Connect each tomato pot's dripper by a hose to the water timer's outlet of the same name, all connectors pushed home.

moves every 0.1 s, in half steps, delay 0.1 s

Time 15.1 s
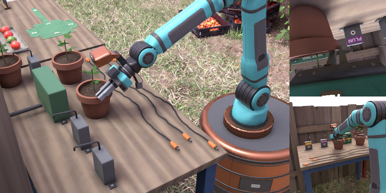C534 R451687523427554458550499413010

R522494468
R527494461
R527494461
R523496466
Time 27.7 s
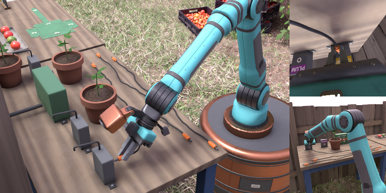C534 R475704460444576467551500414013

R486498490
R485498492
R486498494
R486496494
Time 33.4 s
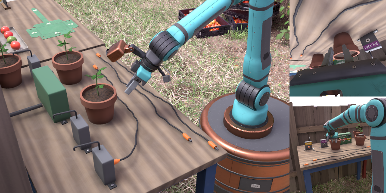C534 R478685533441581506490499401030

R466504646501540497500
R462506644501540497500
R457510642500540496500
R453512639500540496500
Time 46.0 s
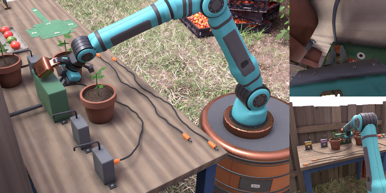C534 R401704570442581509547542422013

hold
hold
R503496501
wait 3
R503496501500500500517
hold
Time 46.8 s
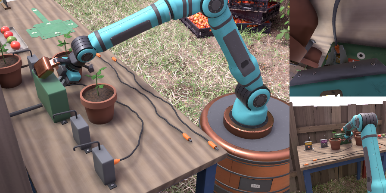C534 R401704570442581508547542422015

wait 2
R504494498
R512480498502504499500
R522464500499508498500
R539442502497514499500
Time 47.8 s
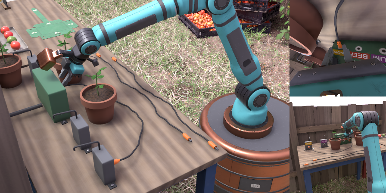C534 R408695571444582512540539417030

R581428555486548498500
R574440568486550498500
R567452576485550501500
R558464585485550501500
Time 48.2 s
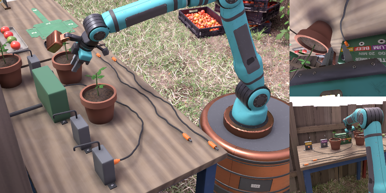C534 R419684577448584518522533408030

R552474590486550503500
R546484598486550503500
R540492603487550505500
R535500606488548506500
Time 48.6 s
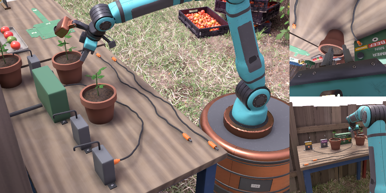C534 R429679592454585525492524403030

R530508610489548506500
R525514613490548507500
R520522616490550507500
R516528618490550507500
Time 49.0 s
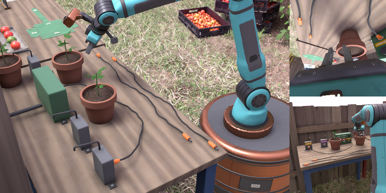C534 R433679607458586530470518406030

R514534617491548509500
R512540618491548509500
R511546616494548510500
R508552615494548510500
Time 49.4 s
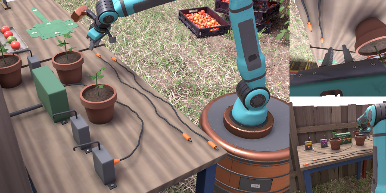C534 R435685627464586536443510418030

R505560614496546509500
R504566606496542509500
R502566596497538508500
R502562578499532507500
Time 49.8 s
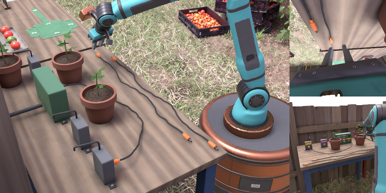C534 R436693643468586541426504433030

R501556558499526507500
R499546541
R498534526501510502500
R500520513
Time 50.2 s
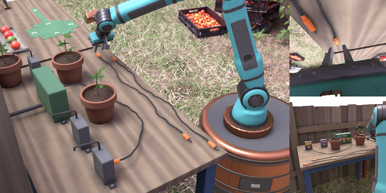C534 R435704656473585545415500448030

R501508506
hold
hold
hold
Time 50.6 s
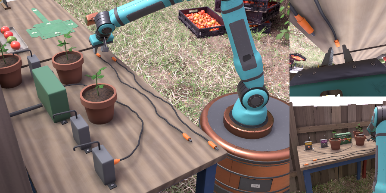C534 R435707658474585546414500449030

R502500499
R501504502
R501508502
R499510503498500501500
R501510502
R501510502
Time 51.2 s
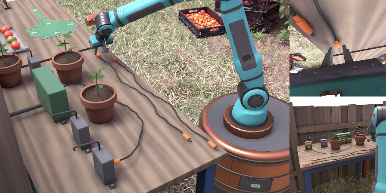C534 R435708658474585546414500449030

R502510499
R502510499
R502512499
R502512499
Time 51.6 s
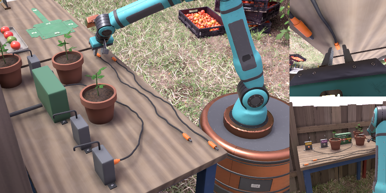C534 R434710658473585545414500449030

R503512501
hold
hold
hold
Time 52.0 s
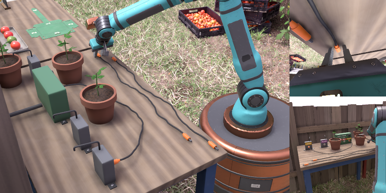C534 R434713658473585545414500449030

R502498499500500500470
hold
hold
hold
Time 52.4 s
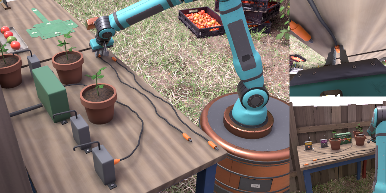C534 R434713658473585545414500449013

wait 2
R499488498501496502500
R495478498499492503500
R486470494498484505500
R477468491497478506500
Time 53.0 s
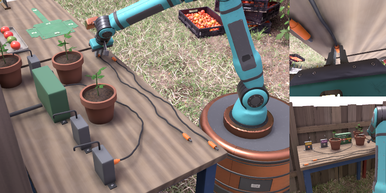C534 R434712658472585545415500447013

R465474489496470509500
R456480485492464511500
R448488482490458512500
R443492478489456513500
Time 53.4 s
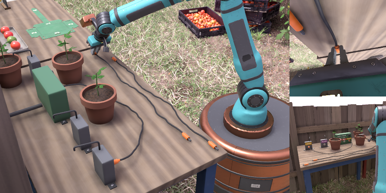C534 R428708656462585537424495435013

R442494476488454511500
R442496476486452512500
R442496476486452512500
R442496476485452510500
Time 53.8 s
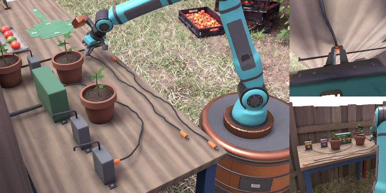C534 R420708653452585523440488421013

R444494475485452510500
R447496476484452508500
R447496476484452508500
R449494475483452507500
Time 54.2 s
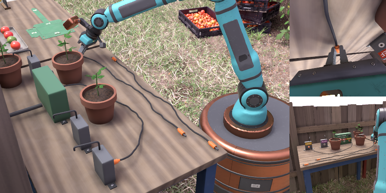C534 R410708649444583500466478409013

R449494475482452505500
R449494475482452505500
R450492474481452503500
R451492476481452503500
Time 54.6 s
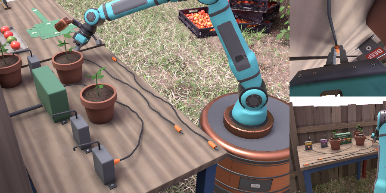C534 R402708645445581479491469405013

R454492477480452501500
R454494477482452500500
R452494478484452499500
R452496478483452498500
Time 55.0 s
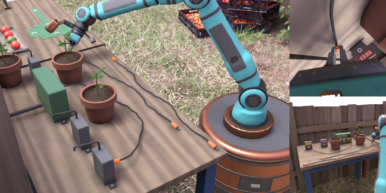C534 R395707642452578460512461409013

R454494477485454497500
R458496477485458497500
R462496475489464497500
R465496476490470498500
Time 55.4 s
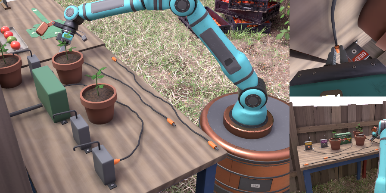C534 R387707638467575442535453419013

R471496475495478498500
R477496478495486498500
R487496484497492499500
hold
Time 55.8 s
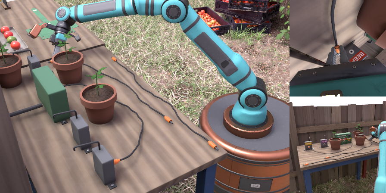C534 R382707634475573436544450425013

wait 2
R502496499
hold
R503494494
R507492483
R509488466502500499500
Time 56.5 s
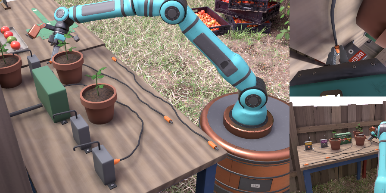C534 R381707633476573436545450426013

R510486450
R505486441503498496500
R500486439
R493486443
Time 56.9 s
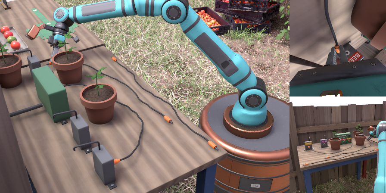C534 R382706628476573436544450426013

R488488455
R484490465
R484494474
R485496483
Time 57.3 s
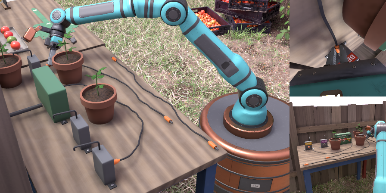C534 R380704619477574437544450426013

R487496489
R488494490
R488496490
R488496490
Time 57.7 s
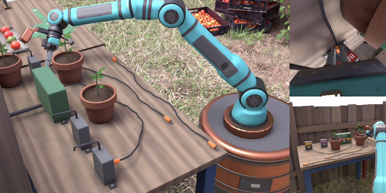C534 R378704617477574436544450426013

R487498489
R488496490
R491498491
R495498494499502503500
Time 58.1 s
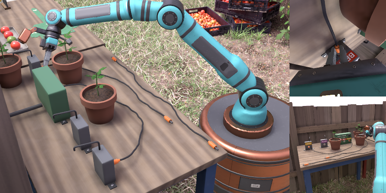C534 R376704616478574436544450426013

hold
hold
hold
R495498494
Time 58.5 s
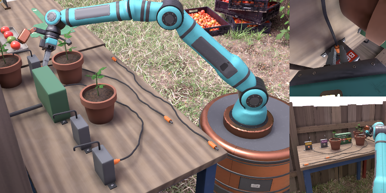C534 R376704615478574436544450426013

R490498489499502503500
R486498487
R483498484498504505500
R482500482
R480500483
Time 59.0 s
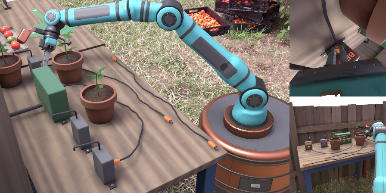C534 R375704615478574436544450426013

R483500484
R485500485
hold
hold
R490498489499502503500
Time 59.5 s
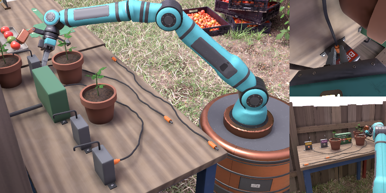C534 R374704615478574437544450426013

R497498495501500502500
R502496499500500500500
R505496502502498499500
R507496501
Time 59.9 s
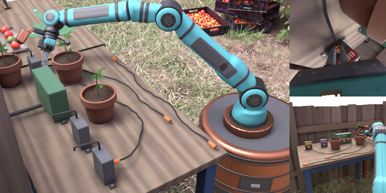C534 R374704615478574437544450426013

hold
R506496499
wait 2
R506496499500500500517
hold
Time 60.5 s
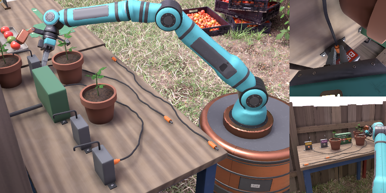C534 R374704615478575437544450426013

hold
hold
R504490503502498499500
R505474506502496499500
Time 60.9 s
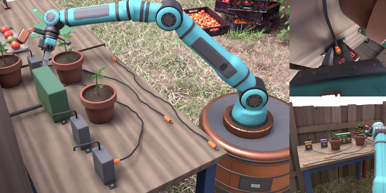C534 R375704615478575437544450426030

R514454518503494501500
R525434530501492502500
R544418545502486504500
R564408559504480507500
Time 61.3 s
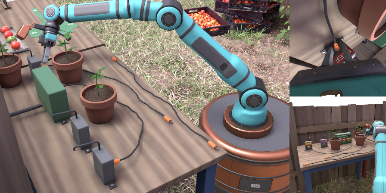C534 R377698618480575437547451426030

R587408563506474508500
R606416557508470511500
R622428540508466511500
R634444523509462513500
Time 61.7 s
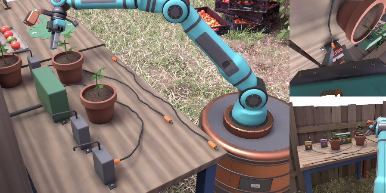C534 R387686626484576437557455431030

R640460499509460513500
R642472478509458513500
R641484458507460514500
R637492442505460513500
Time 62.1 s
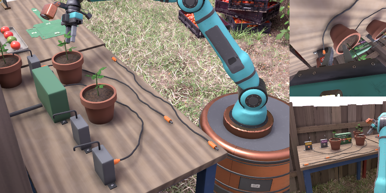C534 R410679627492578438575464444030

R632500429505462513500
R628504420502462512500
R625508415502462512500
R621512408502464512500
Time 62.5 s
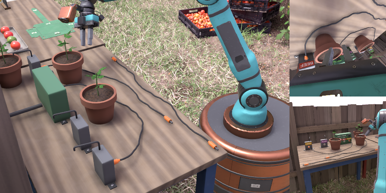C534 R430679616499579439587471460030

R618514402502464512500
R615516400499466512500
R611518397499466512500
R609520394498466510500
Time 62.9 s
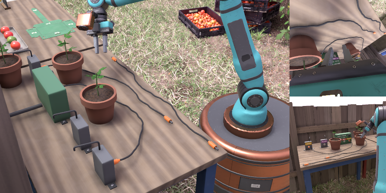C534 R449682601505580440595478478030

R606522393498466510500
R605522389498468510500
R602522388496468509500
R601522387496468509500
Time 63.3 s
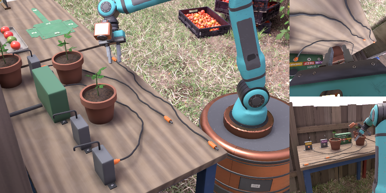C534 R465686585511580441598483495030

R599524387496468509500
R598526386496468509500
R598526386496468509500
R597526384495468507500
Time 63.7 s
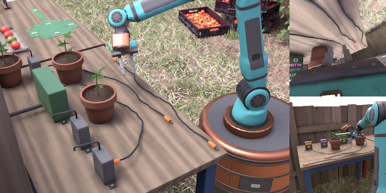C534 R480690567517580442598488513030

R596526385495468507500
R595528383492468506500
R595530383492470506500
R595532383492470506500
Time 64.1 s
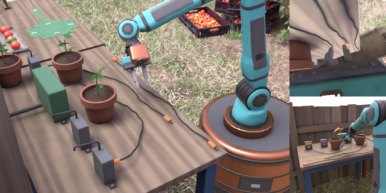C534 R493694551523579443596492528030

R591534389494470505500
R583534396494472505500
R575534409495474503500
R561534423495478503500
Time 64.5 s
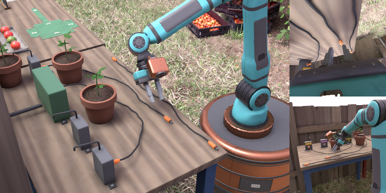C534 R508700532530578445589497545030

R546532442496484502500
R532528461496490502500
R519520476498494501500
hold
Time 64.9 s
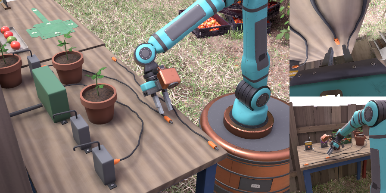C534 R515705523534577447585499552030

hold
hold
R503498501
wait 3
R502500499
R504504498498498501500
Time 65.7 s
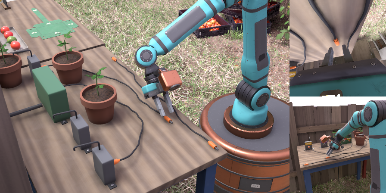C534 R516707522535577447584499553030

R504508498
R504512498498496501500
R504510498
R502510499
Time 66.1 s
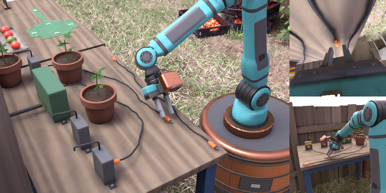C534 R517708521535577447584500555030

R502510499
R503512501
R503514501
R503514501
